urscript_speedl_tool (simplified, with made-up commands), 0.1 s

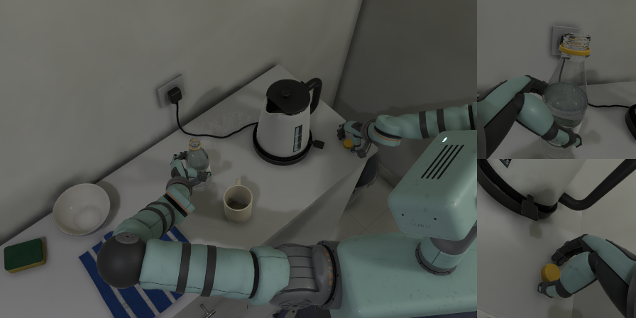R 326 1149 747, 0 100 0, -53 0 85, 41, tips 13 12 105, 18 65 105, 4 66 105. L -117 1059 620, 55 64 54, 71 0 -71, 72, tips 13 3 104, 17 -83 105, 3 -81 105. Camera 1163, 0 86 52, 100 0 0

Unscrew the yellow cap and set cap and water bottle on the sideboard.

right: speedl(in_tool([0.000, 0.000, 0.000, 0.00, 0.00, 0.00]), a=5)
right: rq_move(115)
right: set_thumb([0.000, 0.000, 0.000])
right: set_index([0.000, 0.000, 0.000])
right: set_middle([0.000, 0.000, 0.000])
left: speedl(in_tool([0.000, 0.000, 0.000, 0.00, 0.00, 0.00]), a=5)
left: rq_move(20)
left: set_thumb([0.000, 0.000, 0.000])
left: set_index([0.002, 0.011, 0.001])
left: set_middle([0.000, 0.000, 0.000])
